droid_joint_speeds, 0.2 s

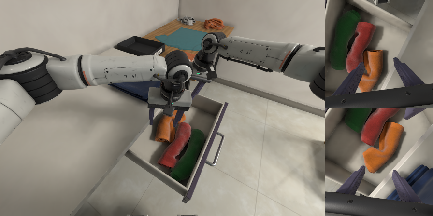R joints 91 23 -99 63 -76 70 38, 602 -100 859, 7 26 -96, -1 97 26, 76. L joints 88 7 -93 88 -97 93 81, 447 -4 860, 8 13 -99, 1 99 13, 83. Torso joints 318. Base. Head 0 49. Camera 148 0 1284, 66 0 -75, 0 -100 0

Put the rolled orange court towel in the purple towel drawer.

[-0.01, -0.03, -0.01, -0.09, 0.08, 0.02, 0.63, 0.40, -0.08, -0.08, -0.10, -0.09, -0.09, -0.08, -0.23, 0.35, 0.000, 0.000, 0.000, 0.00, 0.00, 0.00]
